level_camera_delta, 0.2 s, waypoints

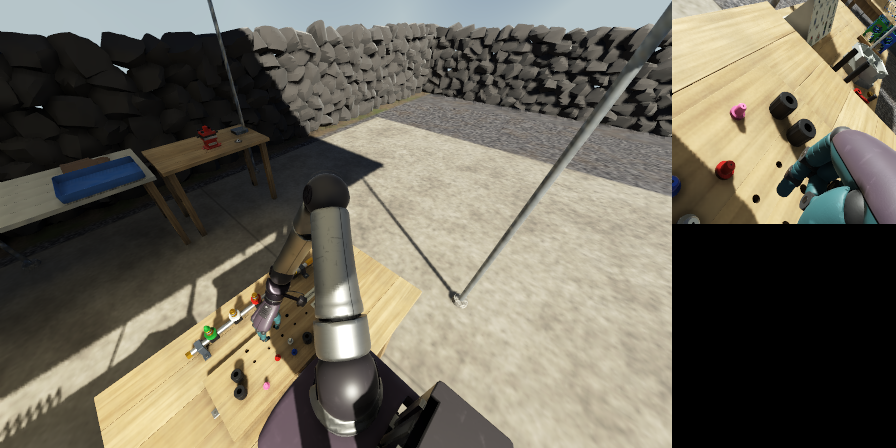R -222 808 321, 0 100 0, -54 0 -84, 16, tips 15 25 124, 15 68 125, 6 43 74, -10 41 66, -22 40 60. Base. Camera 886, 0 68 74, 100 0 0

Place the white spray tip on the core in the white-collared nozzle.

R546520496499495500501t500500500i500500500m500500500r500500500l500500500 B500500500
